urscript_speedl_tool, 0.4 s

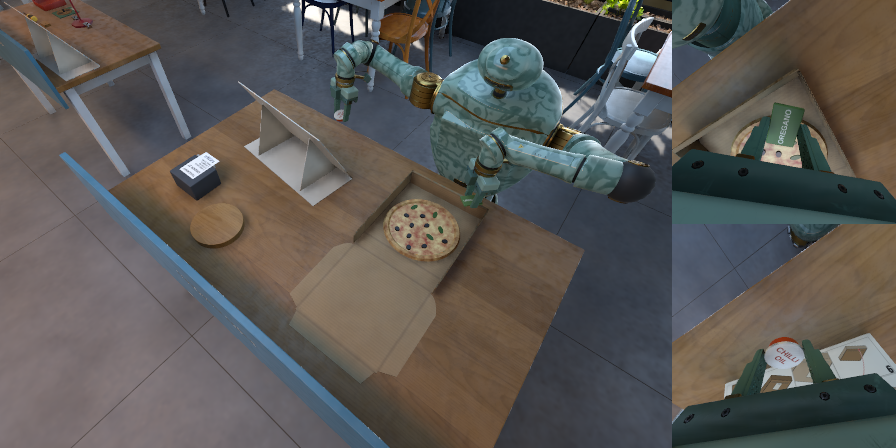R 23 793 1102, -8 100 -5, 54 0 -84, 50. L 426 813 704, 0 100 -1, 12 -1 -99, 39. Base. Camera 924, 0 80 60, 100 0 0

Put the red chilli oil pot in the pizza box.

speedl(in_tool([0.000, 0.000, 0.000, 0.00, 0.00, 0.00]), a=5) # right
rq_move(148) # right
speedl(in_tool([0.000, 0.000, 0.000, 0.00, 0.00, 0.00]), a=5) # left
rq_move(174) # left
set_base([0.012, 0.058, -0.034])
